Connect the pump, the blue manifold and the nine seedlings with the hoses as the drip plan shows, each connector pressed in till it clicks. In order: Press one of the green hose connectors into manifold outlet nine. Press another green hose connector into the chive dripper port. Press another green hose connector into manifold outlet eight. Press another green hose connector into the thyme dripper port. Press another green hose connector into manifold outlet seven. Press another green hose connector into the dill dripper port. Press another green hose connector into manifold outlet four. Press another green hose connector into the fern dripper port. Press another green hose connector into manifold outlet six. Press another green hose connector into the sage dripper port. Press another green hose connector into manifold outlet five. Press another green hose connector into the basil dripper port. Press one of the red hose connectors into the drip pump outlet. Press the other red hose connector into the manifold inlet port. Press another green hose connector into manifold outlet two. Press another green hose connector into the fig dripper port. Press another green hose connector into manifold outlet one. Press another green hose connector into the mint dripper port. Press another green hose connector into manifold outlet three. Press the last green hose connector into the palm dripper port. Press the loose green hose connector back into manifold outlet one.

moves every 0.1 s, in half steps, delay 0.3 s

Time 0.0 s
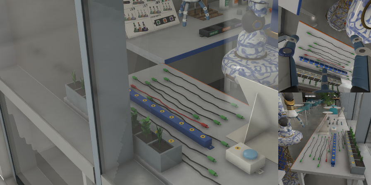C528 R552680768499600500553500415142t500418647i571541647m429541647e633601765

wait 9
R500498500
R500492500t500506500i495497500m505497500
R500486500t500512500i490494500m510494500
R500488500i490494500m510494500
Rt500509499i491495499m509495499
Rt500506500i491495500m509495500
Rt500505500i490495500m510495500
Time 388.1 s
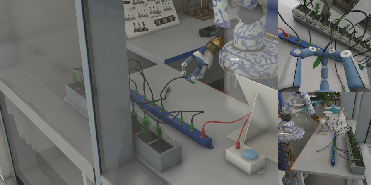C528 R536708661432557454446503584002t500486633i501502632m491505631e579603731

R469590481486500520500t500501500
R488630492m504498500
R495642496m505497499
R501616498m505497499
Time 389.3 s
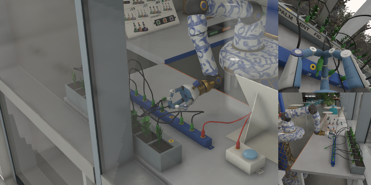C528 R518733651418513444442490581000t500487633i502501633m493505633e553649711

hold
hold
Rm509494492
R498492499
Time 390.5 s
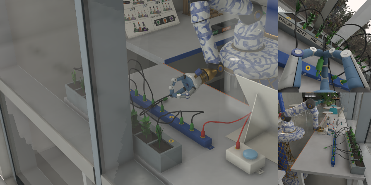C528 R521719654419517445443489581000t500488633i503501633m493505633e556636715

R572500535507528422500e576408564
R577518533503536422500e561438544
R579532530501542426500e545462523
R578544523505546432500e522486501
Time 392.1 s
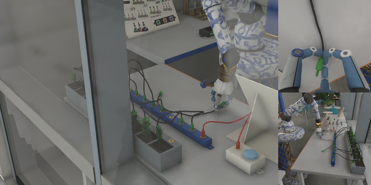C528 R572752672483598507542500591000t500488633i503501633m494504633e566624713

Rt500487501i519512500m485508500
Rt500487502i518512501m486508502
Rt500494501i510507501
Rt500497500
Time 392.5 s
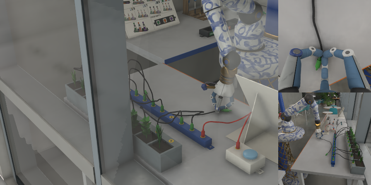C528 R574755673484598507542500591003t500486631i505502631m491505631e566626711

Ri501501500m499500500
hold
hold
R501496498t500501500
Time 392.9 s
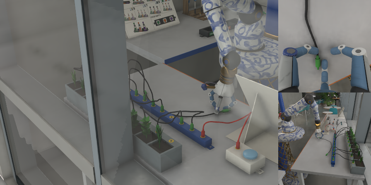C528 R574755673484598507542500591035t500474633i522513633m478513633e565626711

R505488494
R507482490
R508480488
R508482488
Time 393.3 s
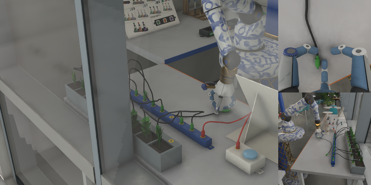C528 R574755673484598507542500591036t500474633i522513632m478513633e566626711

R508482488
R506484492
hold
hold
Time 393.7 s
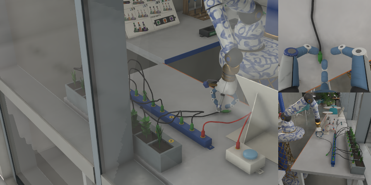C528 R576750671484598507542500591035t500474633i522513632m478513633e567624711

hold
R500504500500482500500i499499500m501500500
R500508500500464500500t500503499i496497498m505498498
R500510500500456500500t500502500i498499500m502499500
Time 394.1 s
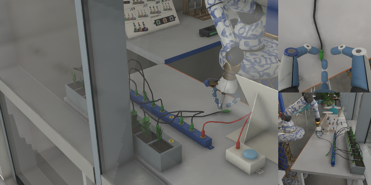C528 R576749670484598507542500591035t500474633i522513632m478513633e568623712

R497510501498454499500t500502499i497498499m503498499
R497510501498454499500t500505498i493496497m507496497
R497510501500458500500t500500499i499499500m501499500
R499520502500472500500t500503499i496497498m505497498
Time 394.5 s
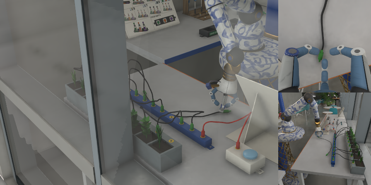C528 R576751670482598503519500598030t500476632i520511632m480512632e567623712

R499526502t500500502i502501502m498501502e488524492
R500526500t500500501i499500501m501500501
R500520500t500500501i500501502m500500502
R501512498t500505500i497498501m502499502
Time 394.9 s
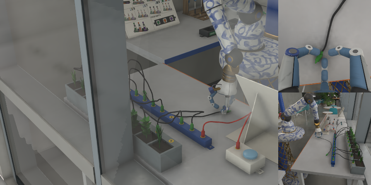C528 R575753670482598499494500600023t500478631i516509631m484509631e566624712

R497510497i497498501m501499503
Rt500504501i496498500
R497508497t500498501i496498500m500498503
R497508497i496498500
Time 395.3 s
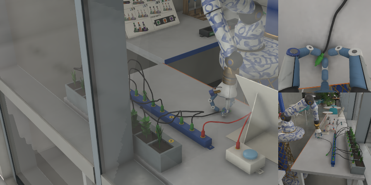C528 R576757670483598498493501600018t500482631i515509632m488509629e564627711

R496508494i496497500
Ri496497500m500498503
R498508495i496498500
Ri496498501
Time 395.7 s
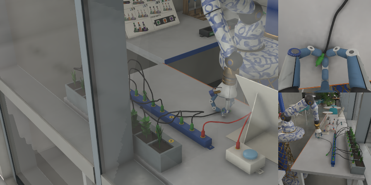C528 R576757669483599498493500600013t500482631i511506632m489508629e564628711

R498508495m500498503
Ri497498501
Rm500497503
Rm500497503
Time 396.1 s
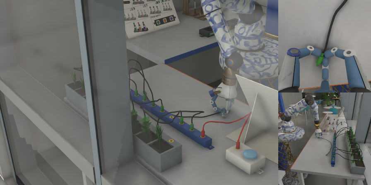C528 R576757669483598498493500600009t500482631i507504632m491508629e564628710

Rm501497503
Rt500499501
R497506497m501497502
R497502497m501497502
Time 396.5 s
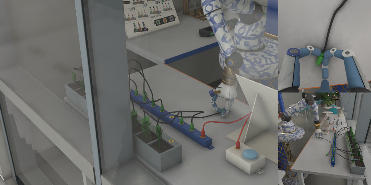C528 R576756669483598498493500600007t500481631i505503632m492507630e564628710

R497498497m502497502
R498492499m502497501
R500484500m503496500
R498474499t500504499i495499497m502497498
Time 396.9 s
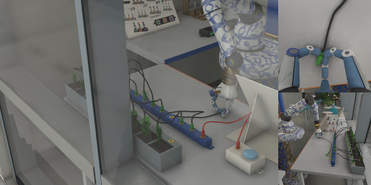C528 R576756668483598498493500600007t500480632i505502633m493506632e565628711

R493466490497500501500t500508496i491496492m507495493
R487460481493498506500t500512494i487494488m511493489
R472442465475492521500i487494489m512492489
R456424458456486537500t500510494m512492490e544438529
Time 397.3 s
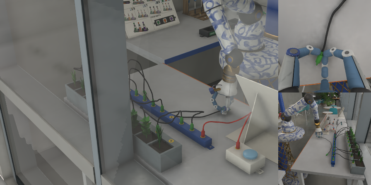C528 R575752668482598498494501600006t500480633i505502633m493505634e565625712

R445418457448478551500e528454530
R436422457448474560500e501486522
R431424453449474567500
R425422457452476575500
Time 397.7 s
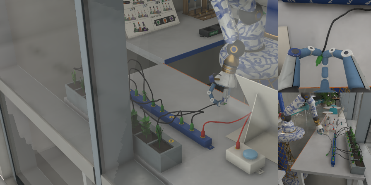C528 R568739660465591476485519597003t500483632i503500631m493505632e571616716

R424422474460482581500
R423420491469488582500
R417412503487492576500
R409402506506498564500
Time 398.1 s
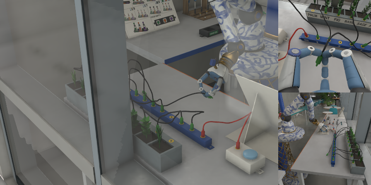C528 R554724652440559446459534584003t500483632i503500631m493505632e570616718

R402394501521502549500
R404404493530504536500
R417460493525506522500
R434528494515506511500
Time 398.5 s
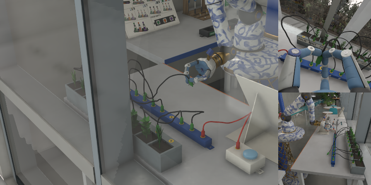C528 R536705651424518438439515578003t500483632i503500631m493505632e570617716

R460592497
R485628504
R501646507
R505642504t500507497i491497494m509494494
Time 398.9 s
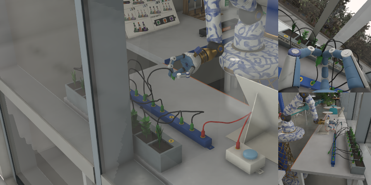C528 R518698650419513443442490581003t500483632i503500631m494505632e573613719

R505610504
R505570504t500508496i490496493m510493493
R503534503t500509495i488495491m512492491
Rt500507496i490496493m509493493
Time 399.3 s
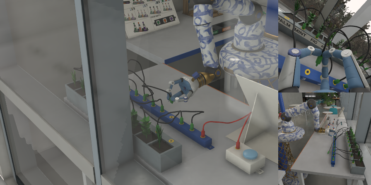C528 R517727650419513443442490581003t500483632i503500632m493505632e560637709

hold
hold
hold
hold
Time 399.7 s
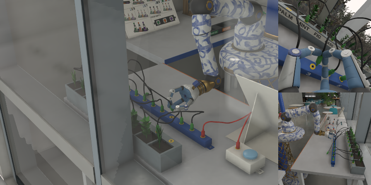C528 R517733651419513443442490581003t500483633i503500632m493505633e558646706

hold
hold
R503514495
R504528491
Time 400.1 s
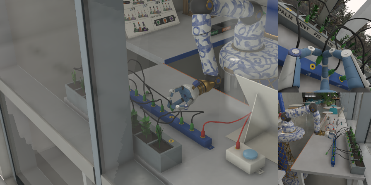C528 R517733651419514443442490581003t500483633i503500632m493505633e558646706

R502524492
hold
hold
hold
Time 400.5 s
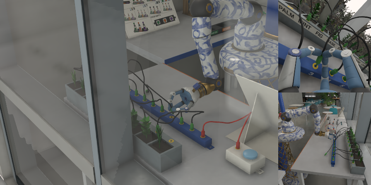C528 R518737650419514443442490581003t500483633i503500632m493505633e557649705

hold
hold
R496506500
R490512502
R488514501
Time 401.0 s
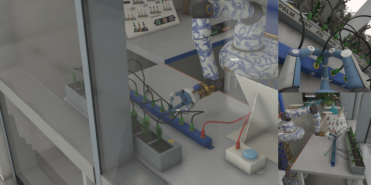C528 R518737650419514443442490581003t500483633i503500632m493505633e557650704

R491512500t500508496
R489512499t500508495m510493492
R489514499t500509495i488495491m511492491
R492512503493500497500t500510494i486494490m511491490
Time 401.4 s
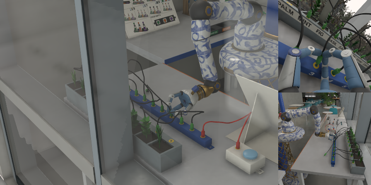C528 R517739650419514443442490581003t500483633i503500632m494505633e557652704

R497510507485500493500t500511493i485494489m511491489
R505508513481498489500
R514508517479498488500m510490489
R513506515482498492500
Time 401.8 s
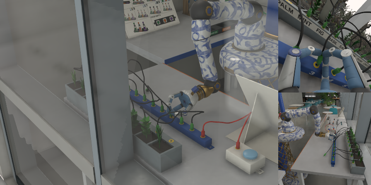C528 R516739650418515444442491581002t500483633i504500633m497506633e556652705

R510508511489498495500
R506508507
hold
R503508503t500512493
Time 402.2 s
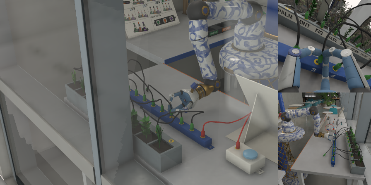C528 R518739653420514442442505581003t500483633i505499633m497506633e554653708

R503508503501500498500
hold
R501508503
R501506503
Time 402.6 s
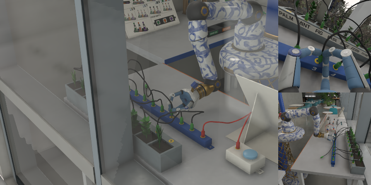C528 R519739653420513441442508581003t500483633i505499633m497506633e553653708

R500492500
R500476500502500501500
R501466498515500511500t500510494i486495490m509491490
R501470498528500522500t500509495i488496492m508492492
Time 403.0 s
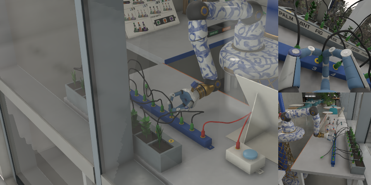C528 R519739653420513441442508581003t500483633i505499633m497506633e553653709

R501482498525500518500
hold
hold
hold
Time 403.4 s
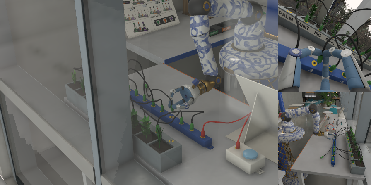C528 R519734653419514443442496581003t500483633i504500633m496506633e556647708

R500500500
hold
R499506497498504490500
R498512490495508478500
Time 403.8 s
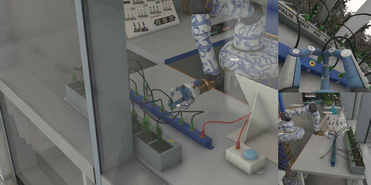C528 R519733653419514443442490581003t500483633i504500633m496506633e557646707

R494514489494510471500
R496514489494510471500i487495491m509491491
R499510493496506480500t500510494i486495490m510491490
Rt500509494i487495491m509491491
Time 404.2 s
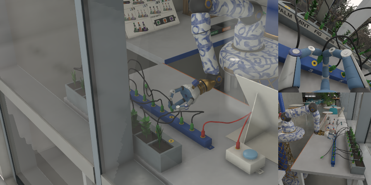C528 R518735652418520446444498583003t500483633i504500633m496506633e557645708

R500500500499500497500t500509495i488496492m509492492
hold
R500500500
hold
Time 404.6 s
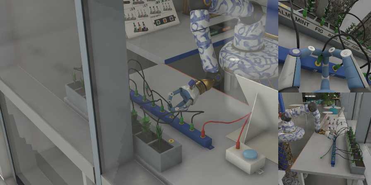C528 R518737651419528448448506585003t500483633i504500633m496506633e556643710

hold
R496504500
R492508498
R489512499
R492512498
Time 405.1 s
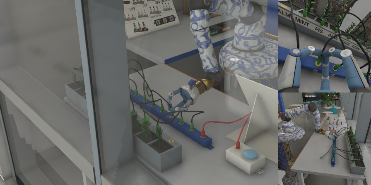C528 R518737651419528448448506585003t500483634i504500633m495506634e556643710

R496512500
R497510501
R501504503498500499500
R506504507495500496500t500510494i487495490m510491490
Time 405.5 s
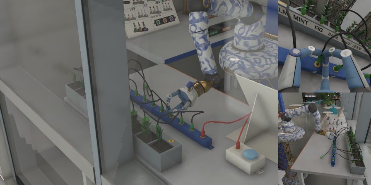C528 R516740651419528448448506585003t500483634i504500633m495506634e555645710

R510502511492500494500t500511493i486494489m511490489
R515502516490500493500t500512493i484494488m512489488
R516504514492500494500t500512492
R512504512
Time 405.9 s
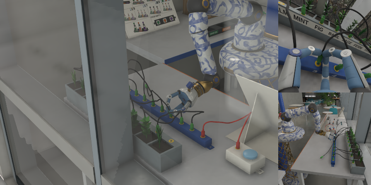C528 R516740651420528448448509585003t500483634i504500633m496506634e554646710

Rm513490488
R502504505501500498500
hold
hold
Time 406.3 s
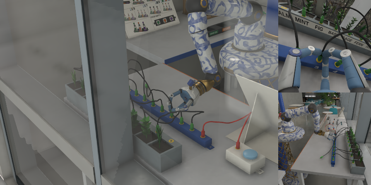C528 R519740653420528446448515584003t500483634i503499633m495506634e553646712

R500504500527492528500
R500504496554484556500
R501502494567480569500
R498500495564482567500
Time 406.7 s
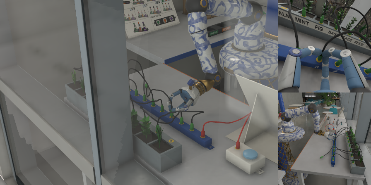C528 R519740653421528446448516584003t500483634i504499633m495506634e553646712

R498502499542488543500i486493488
R499506502518496517500t500513492
R496506505t500510494i490495491m511491491
R496506505504502502500t500507496i493497495m508493494
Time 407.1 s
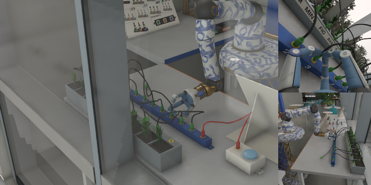C528 R519739651418513444444455570002t500483634i502500633m494506634e561649700

Ri494497496m507494495
hold
R497506507i494497495
R500504513
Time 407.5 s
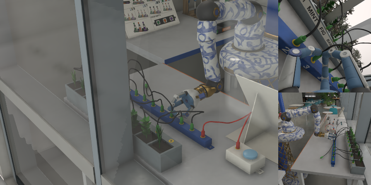C528 R519739651418513444446451568002t500483634i502500633m493506634e563650698

R502504519
R500510515
R498516510m509493494
R497522507t500508495i493496494m509492493
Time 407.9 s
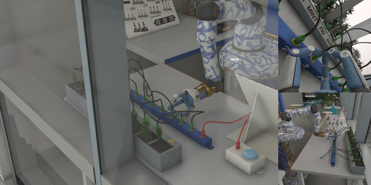C528 R519738652418513444446451568003t500483634i501501634m493507635e563650698

R497526507i493496493m510492492
R496528509t500509495i492495493m511491492
R496530509t500509494i491494492m511491491
R495530511t500509494i490494491m512490490
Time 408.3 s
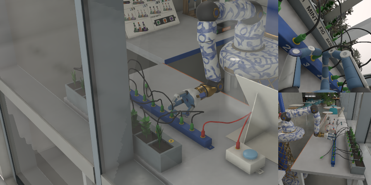C528 R520739652418511444446452569003t500483634i501501634m493507635e562651698

Rt500510494
Ri489493490m513489489
Rt500510493i488492489m514489488
R494526513
R494510513t500511492i487491487m515488487
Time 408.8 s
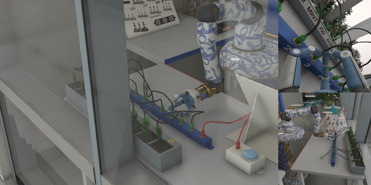C528 R520739652418511443446452569003t500484634i501502634m493507634e562652698

R495494515e506480501
R493492515t500513491i486491486m516488486
R495498511t500510493i490494490m513490490
R497516507t500509494i491495492m512491491
R497532505t500510494m513491491
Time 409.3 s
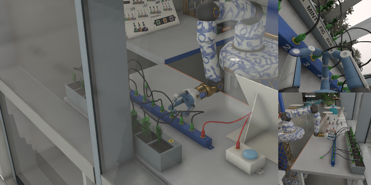C528 R519738653418513444446452569002t500483634i501501633m493506634e563650698

R497532505i490495491m514491490
R497526507t500510493i489494490m514490489
Rt500510493i488493489m515489488
Rt500511492i487492488m516488487
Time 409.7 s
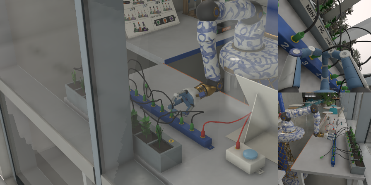C528 R519738653418511444446451569001t500484634i501500633m493506634e563651698

Rt500510493i489493490m514489489
Rt500507495i492495493m510491493
Rt500505496i494496495m508493494
R497512507t500504497i499499497m505495496
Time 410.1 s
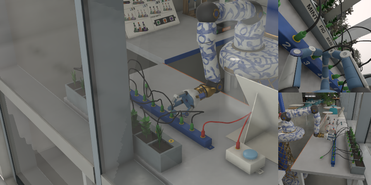C528 R519740653418512444446452569001t500485634i501501633m493507634e562652698

R497506507t500505497i504502498m502497497
R498502508t500499498i513507499m494501498
R498498508t500493500i519510500m489503499
R498498508t500488498i525513500m487505499
Rt500489498i523512500
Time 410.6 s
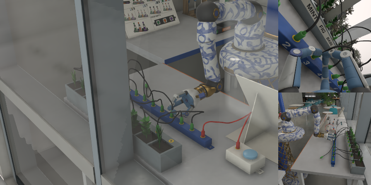C528 R519739653418512444446452569002t500484634i501501633m492507634e562651698

Rt500491498i514507500
Ri502501501
Rt500501500i495497501
Rt500504500i494497501
